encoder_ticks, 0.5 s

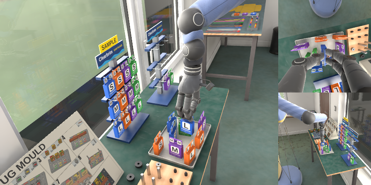R joints 73 42 -99 109 -66 -17 69, 648 -161 148, 2 13 -99, 12 98 13, 0, tips 0 -11 176, 15 9 178, -15 12 178. Torso joints 917. Base. Camera 325 494 692, 57 -65 -50, -80 -59 -13
2874,2530,919,3286,1293,1854,2837,0,0,-11,176,15,9,178,-15,12,178,917,0,0,2048

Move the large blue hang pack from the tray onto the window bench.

2905,2538,932,3316,1257,1880,2868,0,0,-3,173,15,3,176,-15,7,175,917,0,0,2048
